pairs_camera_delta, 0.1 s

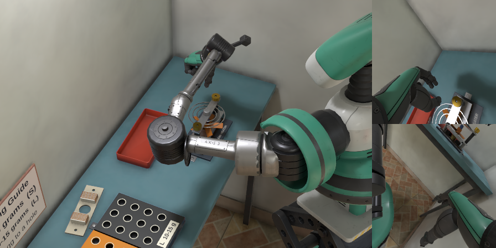R 466 98 1944, 0 71 70, -99 -12 12, 96, tips 15 -12 123, 21 106 124, 4 106 125, -12 107 122, -28 104 102. L 52 -138 1790, 0 72 70, 52 60 -61, 29, tips 15 -25 124, 23 -68 125, 6 -69 126, -10 -40 66, -21 -39 60. Base. Camera 2123, 0 -71 -70

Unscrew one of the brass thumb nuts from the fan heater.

R: position x=+0 y=+0 z=+0 thumb thumb_x=+0 thumb_y=+0 thumb_z=+0 middle middle_x=+0 middle_y=+0 middle_z=+0 ring ring_x=+0 ring_y=+0 ring_z=+0 little little_x=+0 little_y=+0 little_z=+0 | L: position x=+7 y=+1 z=-3 rotation rx=+0.0 ry=+6.2 rz=+6.0 grip=+1 thumb thumb_x=+0 thumb_y=+0 thumb_z=+0 index index_x=+0 index_y=+0 index_z=+0 middle middle_x=+0 middle_y=+0 middle_z=+0 ring ring_x=+0 ring_y=+0 ring_z=-1 little little_x=+0 little_y=+0 little_z=+0 | base forward=+0 left=+0 turn_left=+0.0
